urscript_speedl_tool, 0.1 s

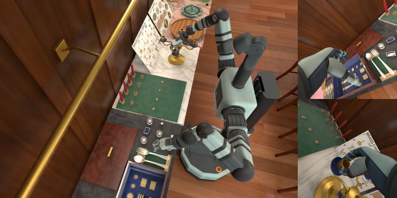R 182 1122 1210, 0 100 1, -100 0 -4, 23, tips 13 20 104, 20 55 105, 5 56 105, -9 37 47. L 61 989 373, 0 100 0, 100 0 -10, 81, tips 13 10 103, 18 -89 104, 3 -89 105, -11 -90 102. Base. Camera 1344, -2 83 56, 100 2 0

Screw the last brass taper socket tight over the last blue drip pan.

speedl(in_tool([0.000, 0.000, 0.000, 0.02, 0.02, 2.08]), a=5) # right
rq_move(228) # right
set_thumb([0.000, 0.000, 0.000]) # right
set_index([0.000, 0.000, 0.000]) # right
set_middle([0.000, 0.000, 0.000]) # right
set_ring([0.000, 0.000, 0.000]) # right
speedl(in_tool([0.000, 0.000, 0.000, 0.00, 0.00, 0.00]), a=5) # left
rq_move(0) # left
set_thumb([0.000, 0.000, 0.000]) # left
set_index([0.000, 0.000, 0.000]) # left
set_middle([0.000, 0.000, 0.000]) # left
set_ring([0.000, 0.000, 0.000]) # left
set_base([0.000, 0.000, 0.00])
